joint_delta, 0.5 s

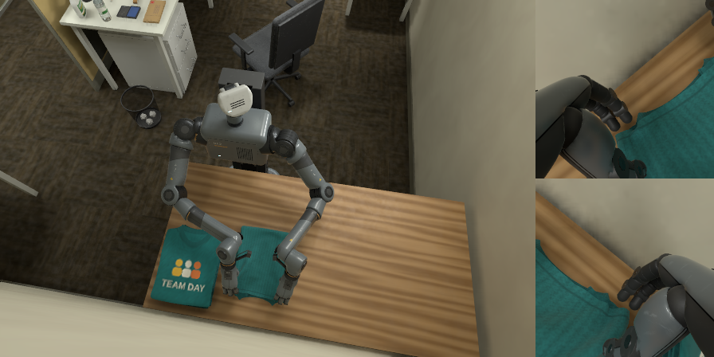R joints 61 17 -65 78 30 -70 69, 650 92 74, -1 6 -100, 99 10 0, 48, tips 17 15 123, 26 79 125, 6 79 124, -15 79 121. L joints 24 47 -21 97 44 -65 22, 647 295 69, -1 -7 -100, -99 13 0, 48, tips 17 -15 123, 26 -78 125, 6 -79 124, -15 -79 121. Torso joints 581. Base. Camera 786 263 1557, -41 -7 -91, -16 99 0

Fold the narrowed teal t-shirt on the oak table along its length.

R494487492469484526507501t500500500m500500500r500500500 L500485490478482525501499t500500500i500500500m500500500r500500500 B500500500
